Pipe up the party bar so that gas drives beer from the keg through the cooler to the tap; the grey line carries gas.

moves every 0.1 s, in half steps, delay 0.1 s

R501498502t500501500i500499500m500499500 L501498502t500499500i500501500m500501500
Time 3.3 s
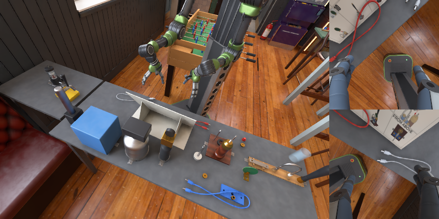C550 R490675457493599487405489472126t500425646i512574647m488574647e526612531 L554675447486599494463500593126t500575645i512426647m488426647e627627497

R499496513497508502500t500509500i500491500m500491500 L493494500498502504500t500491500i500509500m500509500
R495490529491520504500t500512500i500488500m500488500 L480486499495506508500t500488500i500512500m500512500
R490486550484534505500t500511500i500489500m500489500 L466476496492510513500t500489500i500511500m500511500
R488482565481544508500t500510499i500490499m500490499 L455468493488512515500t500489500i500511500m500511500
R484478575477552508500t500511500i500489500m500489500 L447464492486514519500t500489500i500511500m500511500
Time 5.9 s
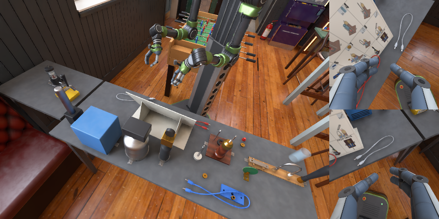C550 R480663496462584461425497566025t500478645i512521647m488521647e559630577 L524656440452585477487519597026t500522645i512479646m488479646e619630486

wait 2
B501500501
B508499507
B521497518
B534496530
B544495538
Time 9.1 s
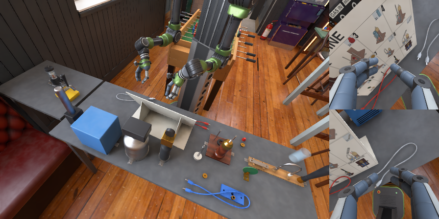C550 R470674455482593467436514575025t500478645i512521647m488521647e522630554 L515661410458585468474523594026t500522645i512479646m488479646e599630474

R552554495518556462500 L495536508493518493500
R549550494520556465500 L497538507493518493500
R544546495523554469500 L498538508493520493500
R540544495523550473500 L498536508493518493500
R536546496524544477500 L498534508493518493500
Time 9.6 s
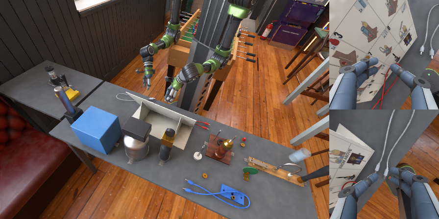C550 R481686454497599487476512596025t500478645i512521647m488521647e521630553 L514669412459586469489529595026t500522645i512479646m488479646e598630473

R531552496521538481500 L497534507493516493500
R527558497517532486500 L497534507494516494500
R518556498512522490500 L497530507496514493500
R512550500508514495500 L497522507497512495500
R508542502 L499516506498510497500
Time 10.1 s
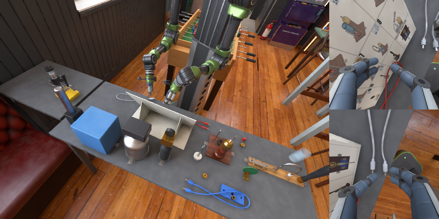C550 R486698453506600499498501600025t500478645i512521647m488521647e519630549 L513677413459587471501533594026t500522645i512479646m488479646e598630472

R504532502502504499500 L501510504
R501518502 L499506503497504499500
R501508502
L501500502
hold
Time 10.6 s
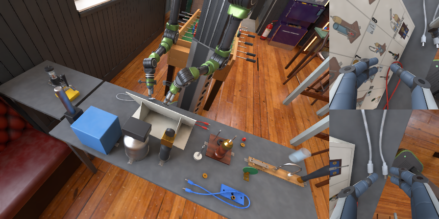C550 R486702453507600500500500600025t500478645i512521647m488521647e518630548 L513678413459586471505534594026t500522645i512479646m488479646e597630472

hold
R499508506 L501498502
R498518508500502500500
R499528510
R499532510
R499532506
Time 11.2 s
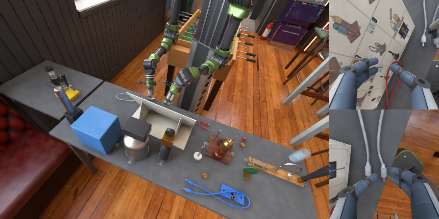C550 R486706454507600500501500600025t500478645i512521647m488521647e518630548 L513678413459586471505534594026t500522645i512479646m488479646e598630472

R501530504
R501526502
R501522502
R501518502
R501512502
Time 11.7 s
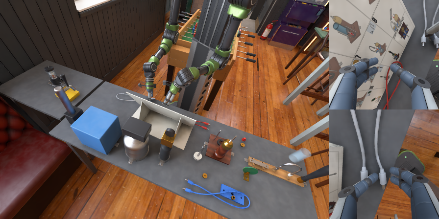C550 R486712455507600500501500600025t500478645i512521647m488521647e518630547 L513678413459586471505534594026t500522645i512479646m488479646e597630472

R502508503
hold
R501502504
R502502506
hold
